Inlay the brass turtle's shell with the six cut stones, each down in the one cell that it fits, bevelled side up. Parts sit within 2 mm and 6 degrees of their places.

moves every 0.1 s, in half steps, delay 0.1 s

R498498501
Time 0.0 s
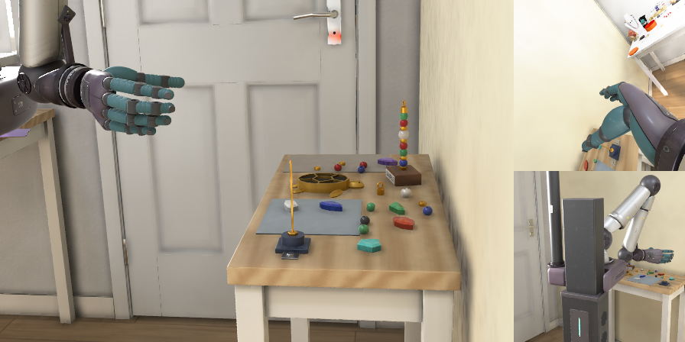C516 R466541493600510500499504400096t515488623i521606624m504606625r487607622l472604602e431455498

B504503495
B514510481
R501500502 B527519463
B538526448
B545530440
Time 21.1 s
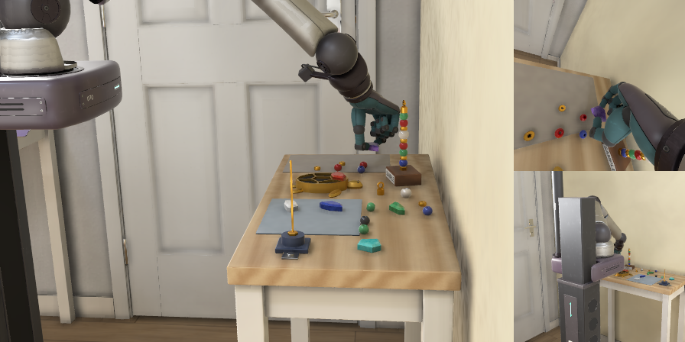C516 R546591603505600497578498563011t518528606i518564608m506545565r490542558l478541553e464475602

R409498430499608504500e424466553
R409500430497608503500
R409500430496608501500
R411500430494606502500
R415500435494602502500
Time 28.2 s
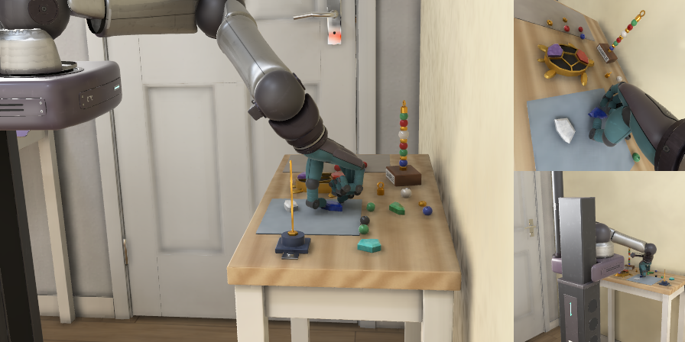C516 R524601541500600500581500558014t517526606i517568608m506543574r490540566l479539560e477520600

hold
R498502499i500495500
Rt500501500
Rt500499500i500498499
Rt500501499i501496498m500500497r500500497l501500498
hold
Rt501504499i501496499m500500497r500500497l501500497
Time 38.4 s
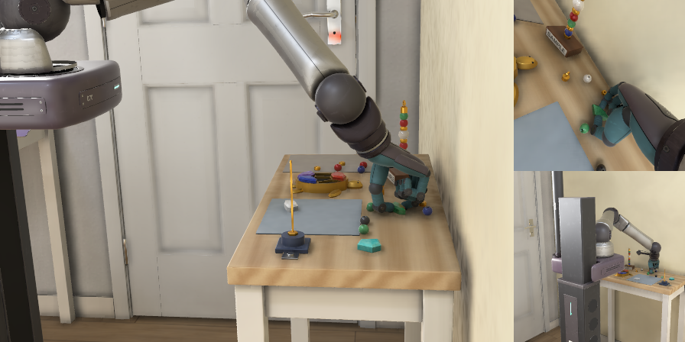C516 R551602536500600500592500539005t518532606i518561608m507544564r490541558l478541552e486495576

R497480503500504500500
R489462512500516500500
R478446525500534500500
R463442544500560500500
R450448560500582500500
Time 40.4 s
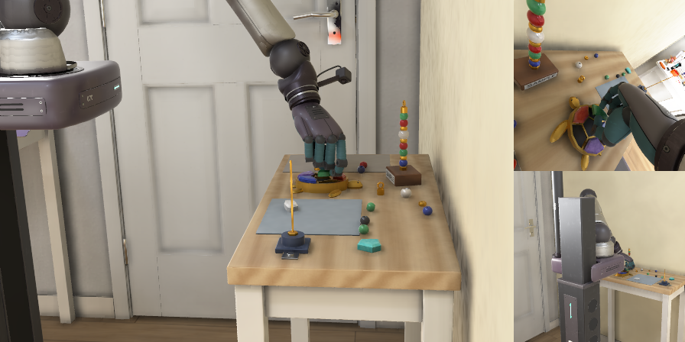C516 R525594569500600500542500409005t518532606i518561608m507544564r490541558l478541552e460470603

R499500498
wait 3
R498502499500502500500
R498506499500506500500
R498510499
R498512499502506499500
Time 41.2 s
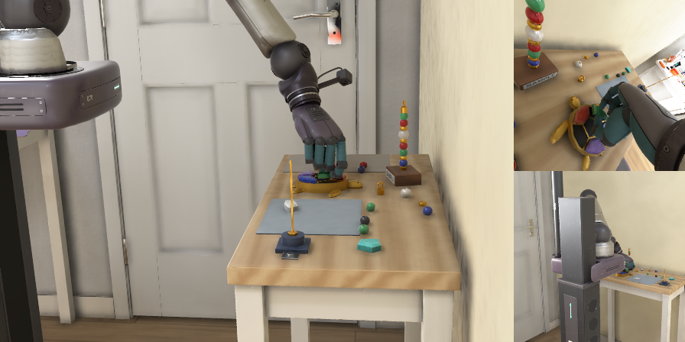C516 R525595569500600500540500408005t518532606i518561608m507544564r490541558l478541552e461471603

R498512499
R498512499
hold
R499504498500500500500i501496499r500501500
Rt500501500i500499500
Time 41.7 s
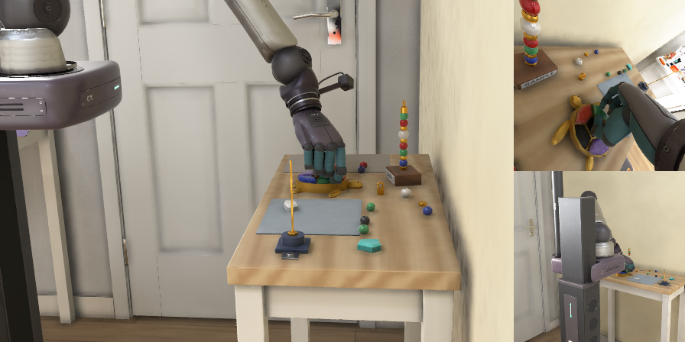C516 R525598569500600500539500408005t518532606i518561608m507544564r490542558l478541552e462473603

R499500498t500499500i500501500r500499500
R498496499t500497500i500503500r500499500
R498490499t500497500
R498484499t500498500
R498480499t500505500i500495500m500499510r500499508l501498507
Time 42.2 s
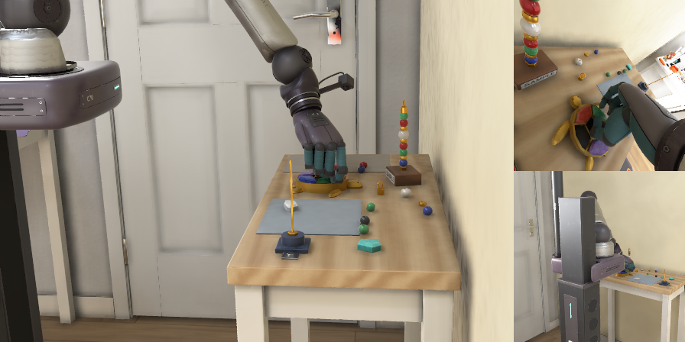C516 R525597569500600500539500408010t518529606i518564608m507544564r490541558l478541552e462472603

Rt500505500
R498494499i501495500
R498502499t500502500i501497500l500500502
R498508501t500502500i500498500
Rt500502500
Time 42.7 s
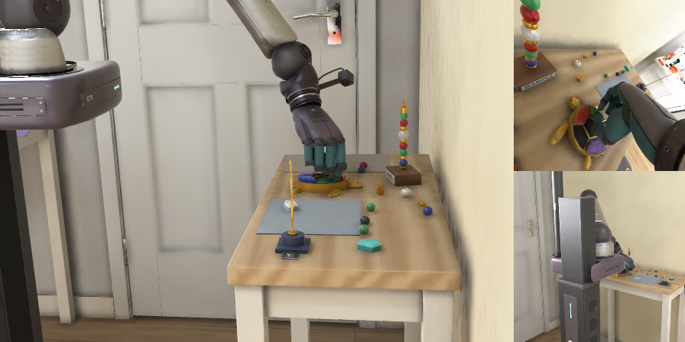C516 R525596569500600500539500408001t518535607i519558608m507543574r490540566l479539559e461471603

Rt500499499i500499499
R498504499t500501499i500497499m500500498r500500499l500500499
Rt500502498i500496498m500500497r500500497l500500497
Rm500500497l501500497
Rm500500497r500500497
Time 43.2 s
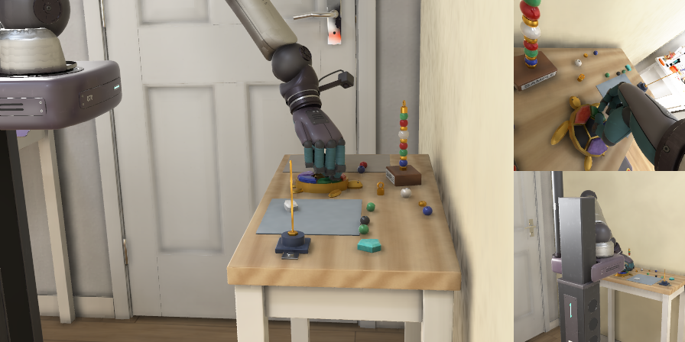C516 R525596569500600500539500408000t518537605i519554606m507543571r490540563l479539557e462472603

R499496498500498500500i500501500
R501490496500496500500t500496502i499506502m500500501r500500501l500500501
R506482477500484500500t499491503i498511502r500500502l500500502
R513472451500462500500t499491501i498512501m500499503r500501503l500500503
R515472421500438500500t500493501m499500502r500500502
R512480403500418500500t500497500m499501503r500500502
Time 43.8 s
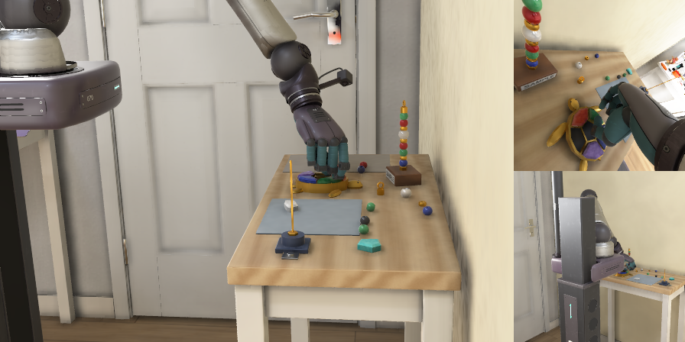C516 R526594565500600500550500413010t517529606i517565607m507543572r490540565l479539559e461469601

R497490401500406500500
R475496411500398500500
R449498429500396500500
R425494447500394500500e515610552
R411494463501400498500e526596526
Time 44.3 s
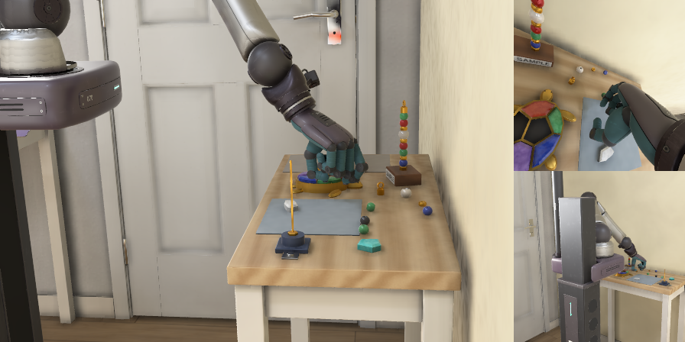C516 R523593547499600500592501461013t517527607i517568607m506544574r490540566l479539559e463481608

R406500477501410498500e534578503
R420506488501430498500e534560488
R444512493501454498500
R466514497502474499500
hold
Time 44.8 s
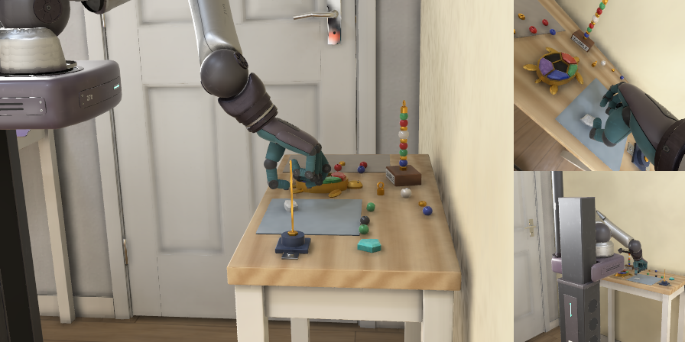C516 R508594543500600499599500512013t517527607i517568607m506544574r490540566l479539559e468493607

R494508500
R498504499502498499500
hold
hold
hold
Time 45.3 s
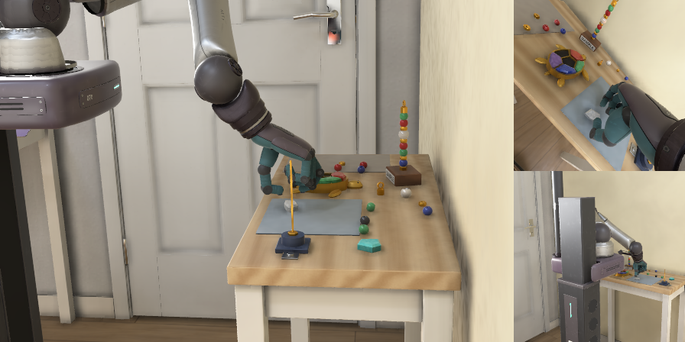C516 R507595543500600500599500516013t517527607i517568607m506544574r490540566l479539559e469494606

R498506501
R498514501500502500500
R498522501
R498526499
R498526499
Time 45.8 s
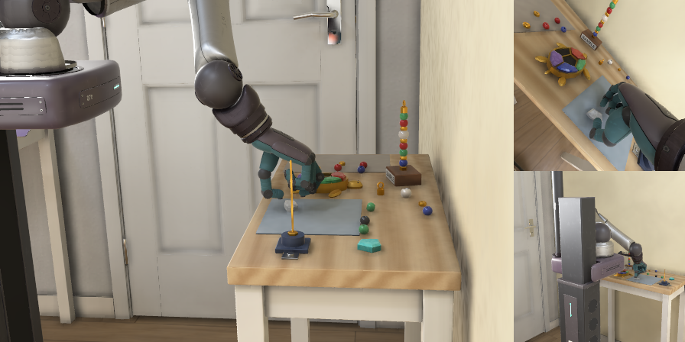C516 R507598543500600500599500515013t517527607i517568607m506544574r490540566l479539559e470496606

R498522499
R498516499
Rt500505500i500496501
R499504498
R499502498i500495500
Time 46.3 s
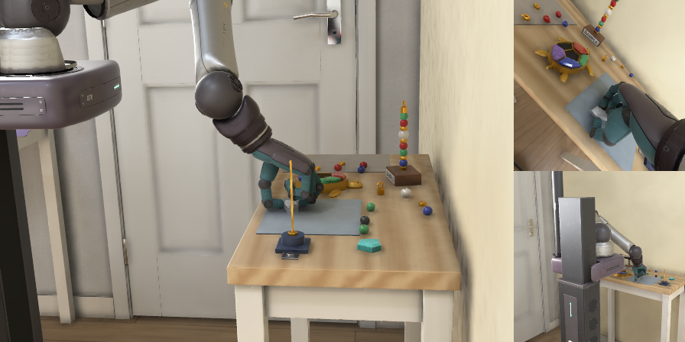C516 R507601543500600500599500515009t517530607i517565608m506544574r490540566l479539559e471499606

Ri501494500
Rt500497499i500499499
Rt500499498i500498498m500500499r500500499l500500499
Rt501502498i501497498m500500497r500500497l500500497
Rt501502499
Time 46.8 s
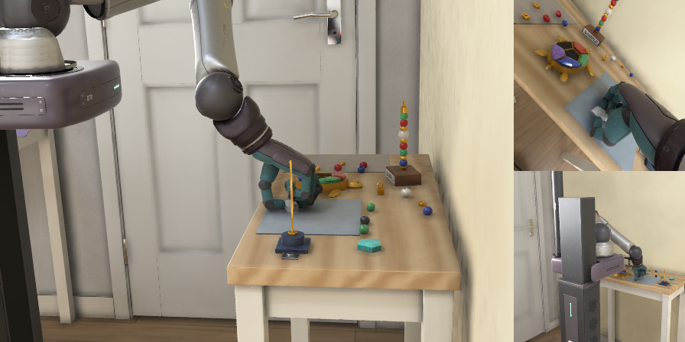C516 R507602543500600500599500515008t517530605i518563607m506544573r490540565l479539558e471499606

Rt500503500i500496499m500500497r500500497l501500497
R498496499i500496499m500500497r500500497l501501498e496504507
R498490499m500500497r500500497l500501498
R499478504500506500500t500503499i501495498m500500497r500500497l500500498
R503460512500518500500m500500497l500500498
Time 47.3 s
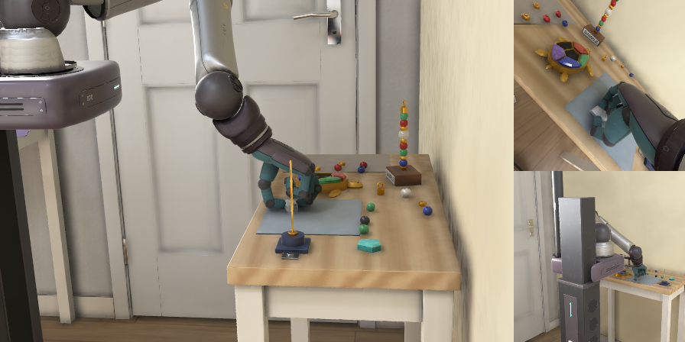C516 R507600543500600500599500514007t518531606i518562608m506544568r491540560l479540554e470499606

R510448526500538500500
R516446541500562500500m500501497r499501499l500501499e418406548
R522456554500580500500e405398546
R526472561500592500500e409400532
R527484565500596500500r500501499l500501499
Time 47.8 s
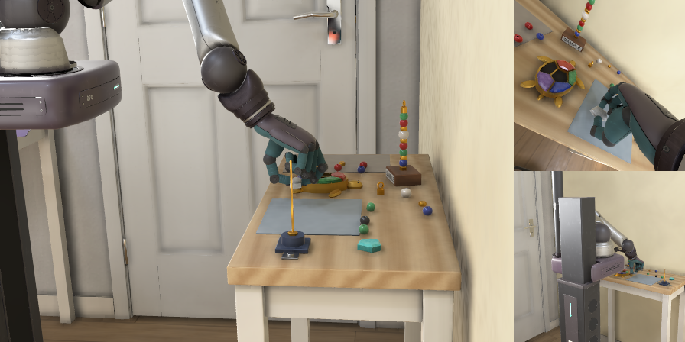C516 R511592551500600500597500474007t518531606i518562608m506545564r490541559l478541553e456481614

R527492567499598498500
R528494569499600498500
R526496570498600501500
R526496570500600500500
R524496570501600502500
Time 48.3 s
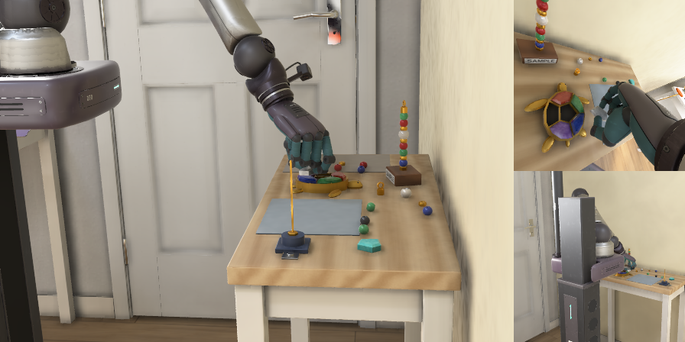C516 R517591565501600500558499419007t518531606i518562608m506545564r490541558l478542552e452468609

R524498570501600502500
R522498569501598504500e541540492
R520502565501590504500e546550493
R518508555501578502500e546554493
R511514540501560502500
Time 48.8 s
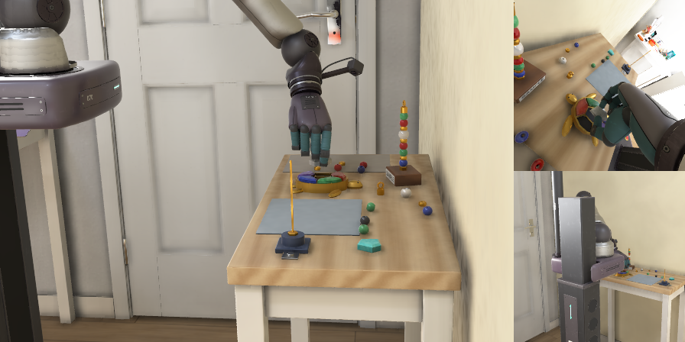C516 R522591578501600500497500400007t518531606i518562608m506545564r490541558l478542552e459475608

R507516525501540502500
R501514512
R501510504500510500500
hold
hold
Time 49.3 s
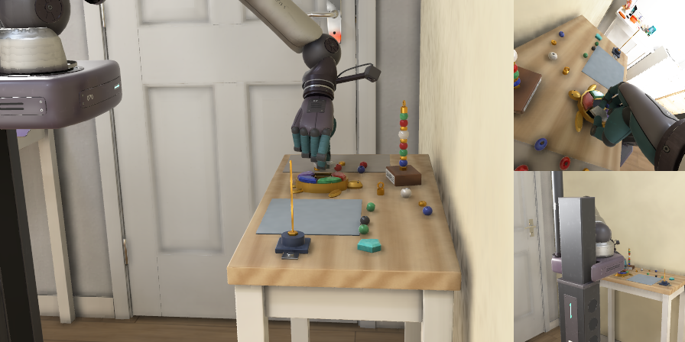C516 R523594582500600500479500402007t518531606i518562608m506545564r490541558l478542552e463481607

R498500499
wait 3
R498502499500496500500
R497506497500494500500
R497510497500494500500
R497512497500494500500
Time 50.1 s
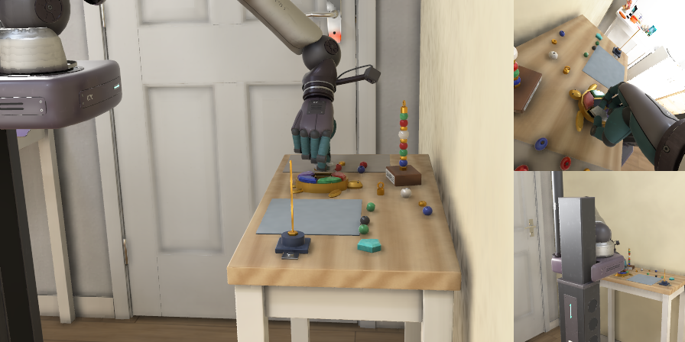C516 R523595582500600500481500402007t518531606i518562608m506545564r490541558l478542552e463481608

R498512499
R498510499
R498508499
Ri501496499r500501500
Rt500501500i500499500
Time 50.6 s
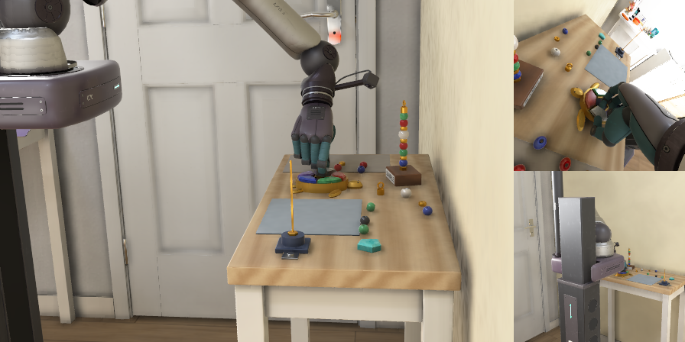C516 R523598581500600500483500401007t518531606i518562608m506545564r490541558l478542552e463483608

Rt500499500i500501500r500499500
R498496499t500497500i500503500r500499500
R498490499t500497500i500503500
R498484499
R499480498t500505500i500495500m500499510r500499508l501498508
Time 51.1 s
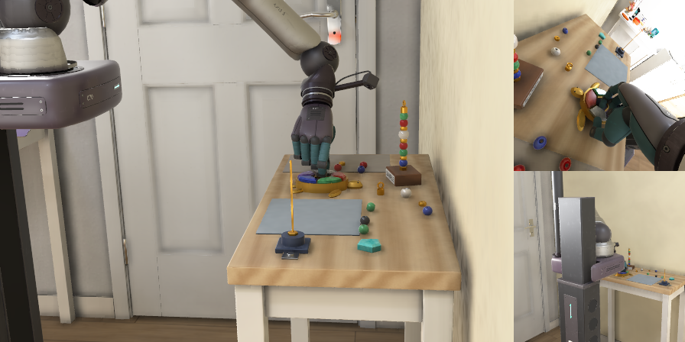C516 R523597581500600500483500401011t518528606i518565608m506545564r490541558l478542552e463482608

hold
Ri500494500
R498502499
R498508499
Rt499502500
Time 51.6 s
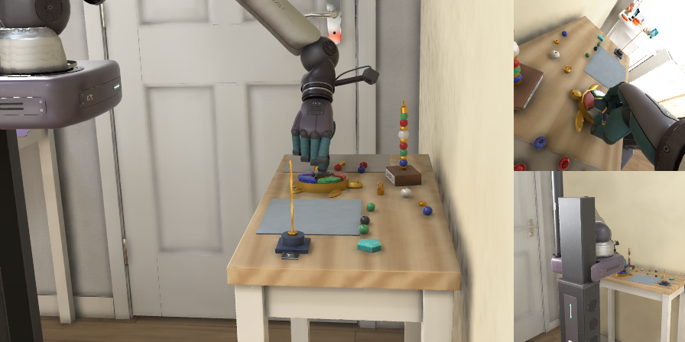C516 R523595581500600500483500401002t518534606i518559608m506543574r490540566l479539560e463481608

Rt500502500i500499499
R498502499t500500499i501497499m500500499r500500499l500500499
Rt501501498i501495498m500500497r500500497l500500497
hold
Rm500500497r500500497l500500497
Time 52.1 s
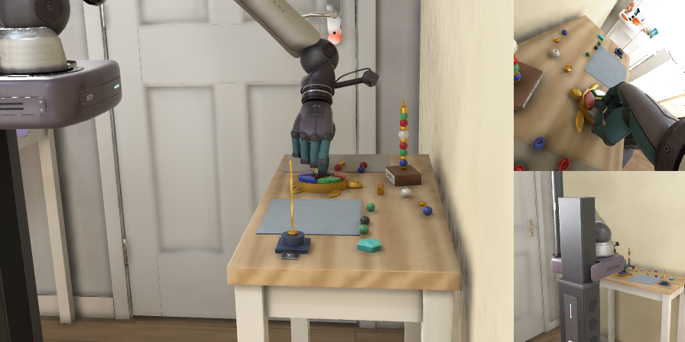C516 R523596581500600500483500401000t518535605i519557607m506543572r490540564l479540558e463482608

R500496500501500496500t499499500i500498499l501500499
R499490496501498489500t499494502i499505500m500500501r500500501l500500501
R500478479498496480500t499489502i498513501m500500502r500500502
R502462448496492470500t499489502i498515501m500499503r500500502l500500502
R505452413493488462500t500491502m500500502r500500502l500500502
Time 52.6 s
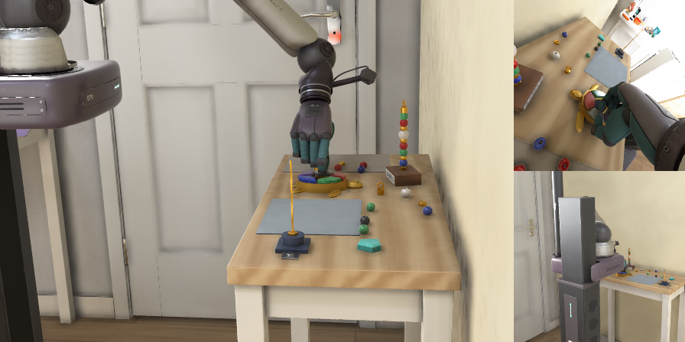C516 R523595580506600499484500401011t517528606i517565608m506543572r490540564l479540558e459478610

R507456386492484459500t499495500m500500502r500500502
R510466366491482461500
R512480359492482463500i500501500
R513490355491482469500
R513496355491482476500
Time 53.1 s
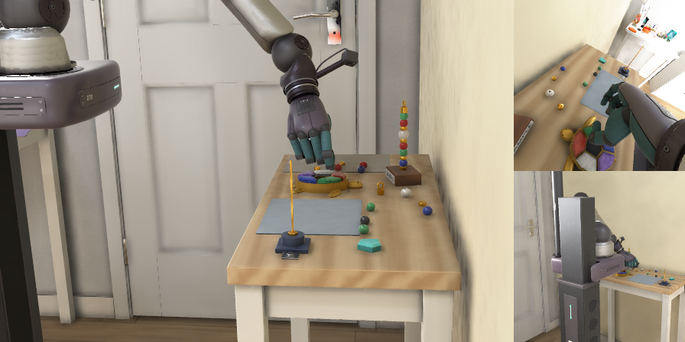C516 R527588556532595497495498400021t516521606i517572608m506543574r490540566l479540559e455477612

R514496352490480486500
R515498354491480496500
R516498352491480507500
R517498354494482514500
R519500353496482522500
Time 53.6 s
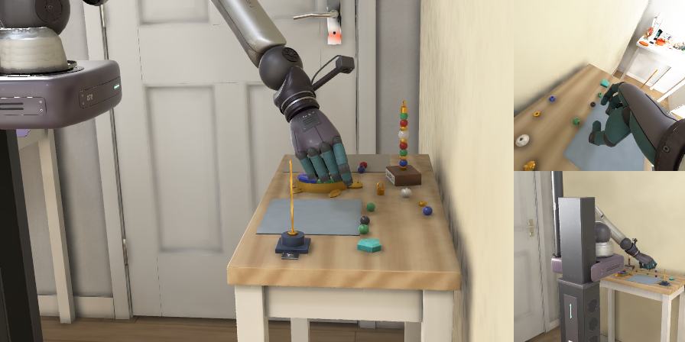C516 R531588527537593496509492401021t516521606i517573608m506543574r490540566l479540559e467482603

R519506355498482530500
R518514364498482536500
R516526379501484539500e554464310
R513530407501486541500e538474325
R511530437502492537500
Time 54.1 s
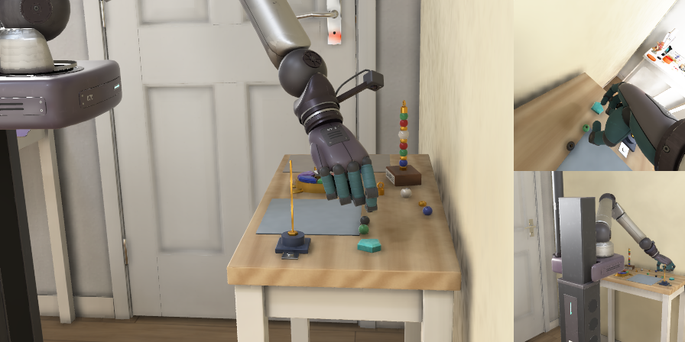C516 R533591501516599498522495403021t516521606i517573608m506543574r490540566l479540559e481475569

R507522465502494529500
R502516485503498518500
hold
hold
R500502500
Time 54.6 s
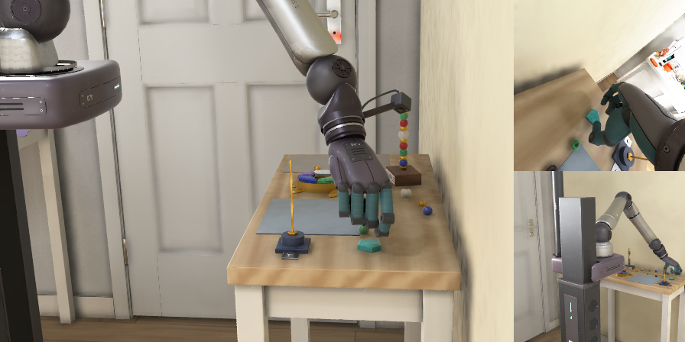C516 R534595495500600500525500403021t516521606i517573608m506543574r490540566l479540559e482474557

hold
hold
hold
hold
R498504501
R498510501
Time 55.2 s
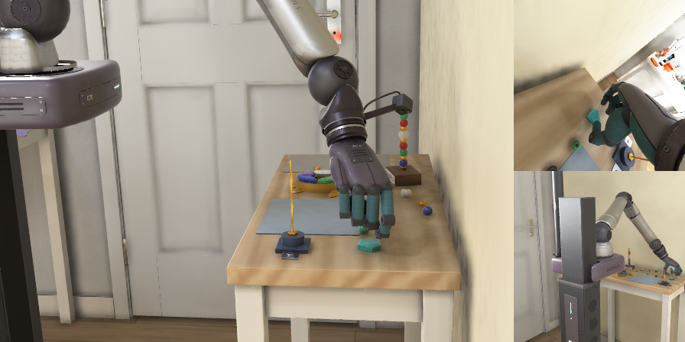C516 R534596495500600500525500403021t516521606i517573608m506543574r490540566l479540559e482475557

R498518501
R500522500
R500522500
R498520501
hold
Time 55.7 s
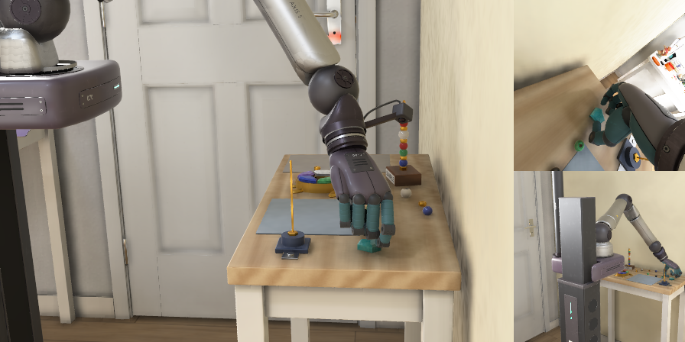C516 R534600495500600500525500403021t516521606i517573608m506543574r490540566l479540559e484478557

R498506501t501505500i501495500
hold
R499502498i501495500
Ri500495500
Rt500501500i500495500
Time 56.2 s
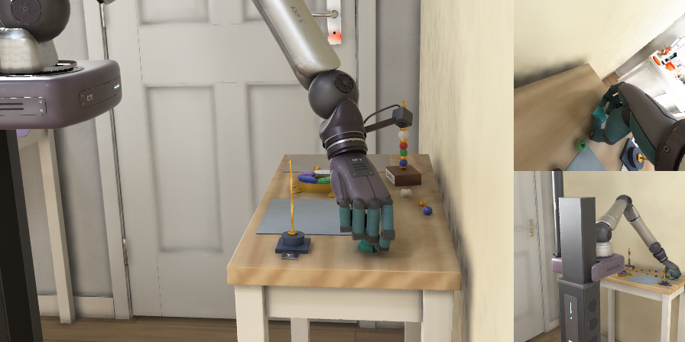C516 R535601495500600500525500403014t517525607i517567608m506543574r490540566l479540559e484479557

Rt500498499i500499499
Rt500501499i501498498m500500497r500501498l500500498
Rr500500497
Rt500504499i500496499m500500497l501500497
Ri500495499m500500497r500500497
Rm500500497r500500497l501501498
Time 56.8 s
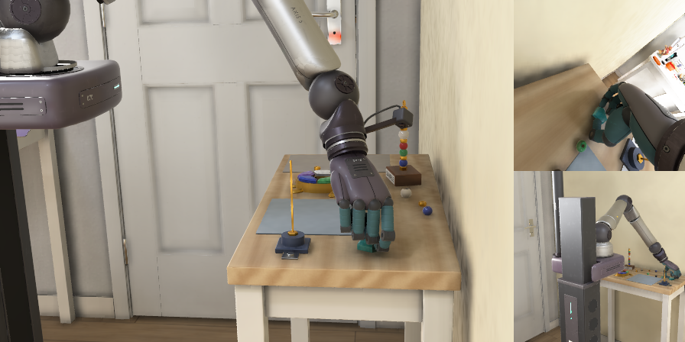C516 R535601495500600500525500403014t517526606i517566608m506543571r490540563l479540557e484479557

R498496501m500500497r500500497l500500498
R498490501m500500497r500500497l500500498
R496476507500490500500
R494456516500476500500m500501498r500501498l500501498
R493446533499454498500
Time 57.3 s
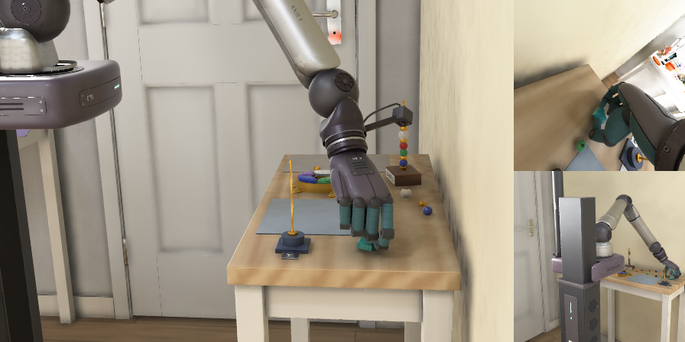C516 R534599496500600500528500404014t517526607i517566608m506543566r490540559l479540554e483476558

R489448551499430498500
R488462566500412500500m500500499r499502499
R484478577500402500500
R484490582500398500500e490510567
R484496582500396500500e496520559
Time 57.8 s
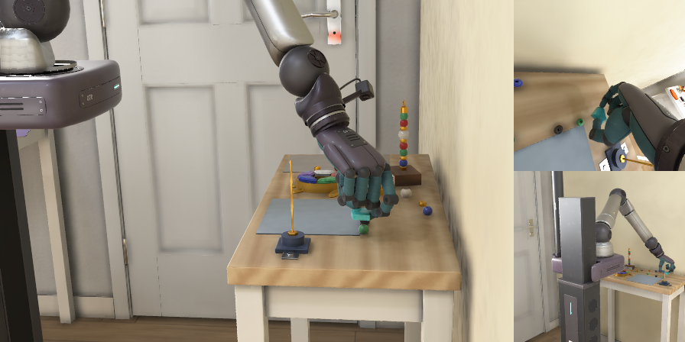C516 R533591507500600500572500430014t517526607i517566608m506544565r490542557l479541552e478470569

R484498582502394499500e500520537
R484498582502394499500e504514513
R483498580502394499500e506510498
R486498581502394499500e507508490
R486498581502394499500e509510487
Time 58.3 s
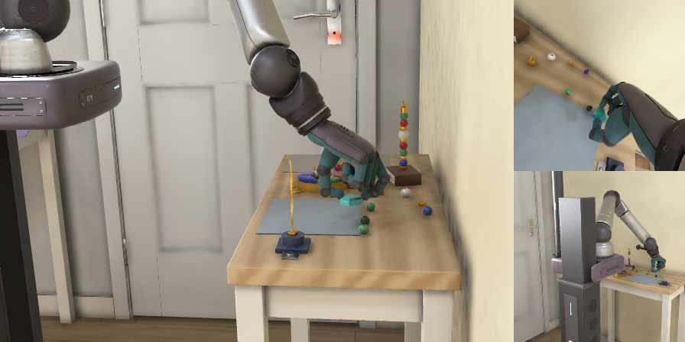C516 R530591523500600499600500496014t517526607i517566608m506544565r490542557l478541552e479473573

R486498581502394499500e511512487
R486498581502394499500e510514491
R483500580502394499500
R485500579502394499500
R485500579502396499500
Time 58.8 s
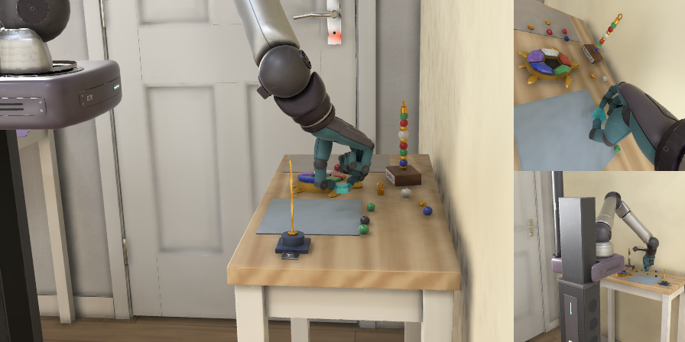C516 R527591540500600499577500564014t517526607i517566608m506544565r490542557l478541552e480476572

R485498579502396499500
R486498581501394502500
R484498582501394502500
R484498582501394502500e502532537
R483498580502396499500e500534544
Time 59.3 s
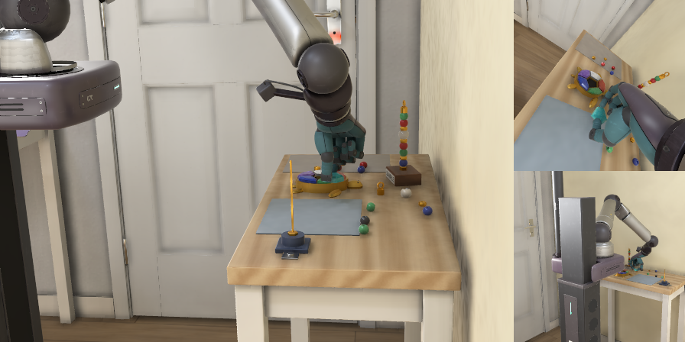C516 R525591556500600500514500599014t517526607i517566608m506544565r490542557l478541552e481480577

R483500578500396500500
R483500573500402500500
R486502566500412500500
R488506553501430502500
R491510536501452502500
